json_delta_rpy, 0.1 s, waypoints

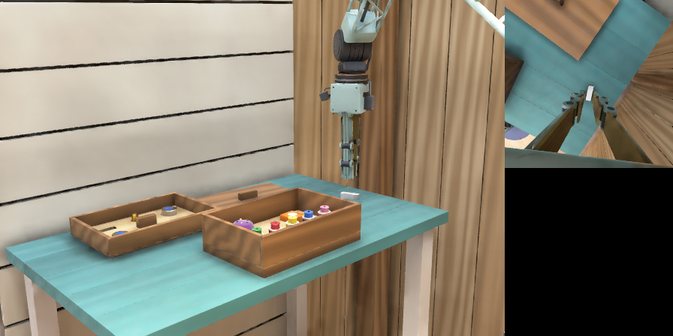R 186 -956 86, 1 1 -100, -43 -90 -1, 22. Base. Camera 442 604 484, 1 -97 -24, -100 0 -2

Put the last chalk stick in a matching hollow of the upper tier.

{"arm": {"position": {"x": -3.3, "y": -1.3, "z": -4.2}, "rotation": {"roll": -0.4, "pitch": 0.5, "yaw": -2.5}}, "base": {"forward": -0.1, "left": 0.2, "turn_left": 0.0}}
